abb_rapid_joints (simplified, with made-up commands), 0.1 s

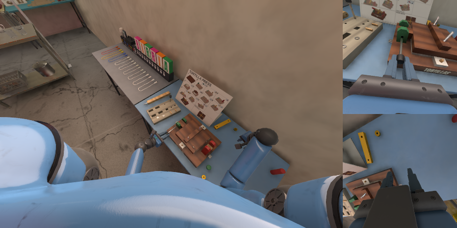R joints 29 -4 129 0 -112 23, 384 -381 195, 21 -11 -97, -77 -63 -9, 42. L joints 5 -22 98 69 -45 94, 424 99 60, 68 -60 -43, -66 -75 0, 20. Torso joints 808. Base. Camera 98 11 870, 53 8 -84, 16 -99 0
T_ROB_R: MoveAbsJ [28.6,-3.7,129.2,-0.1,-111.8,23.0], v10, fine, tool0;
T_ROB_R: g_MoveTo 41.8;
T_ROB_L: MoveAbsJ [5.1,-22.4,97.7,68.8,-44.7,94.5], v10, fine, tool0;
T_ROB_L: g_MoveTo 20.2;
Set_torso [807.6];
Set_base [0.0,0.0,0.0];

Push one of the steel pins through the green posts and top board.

T_ROB_L: MoveAbsJ [4.0,-21.8,97.2,68.6,-43.7,95.2], v50, fine, tool0;
T_ROB_L: g_MoveTo 0.0;
Set_base [0.0,0.1,0.0];
